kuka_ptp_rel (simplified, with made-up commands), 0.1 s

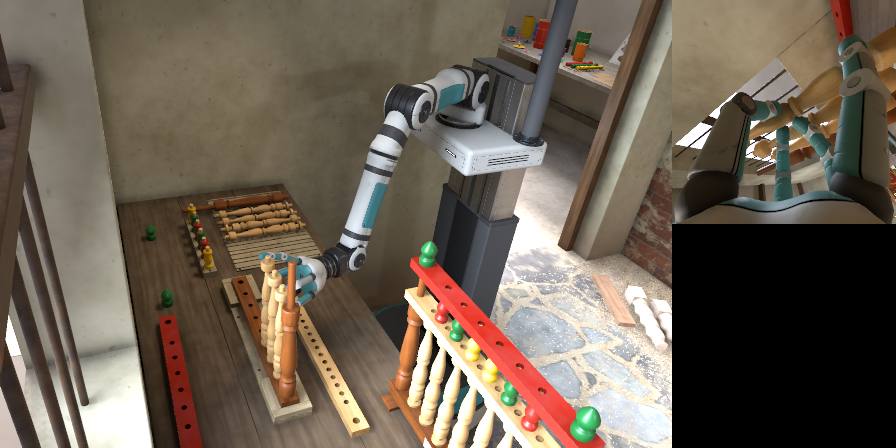R joints -31 80 76 12 -65 -94, 776 372 194, 94 34 -2, -34 94 2, 21, tips 0 -19 145, 90 -29 145, 11 14 146, -12 14 146, -89 -29 145. Torso joints 866. Base. Camera 1078 1321 1004, -37 -77 -52, -92 39 7

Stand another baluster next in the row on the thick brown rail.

PTP_REL {A1 0.08, A2 0.20, A3 -0.15, A4 -0.10, A5 -0.07, A6 0.27}
GRIP(5.9)
SET_thumb({thumb_x 0.0, thumb_y -4.2, thumb_z 3.1})
SET_middle({middle_x 0.4, middle_y 3.6, middle_z 2.5})
SET_ring({ring_x -1.1, ring_y 3.5, ring_z 2.5})
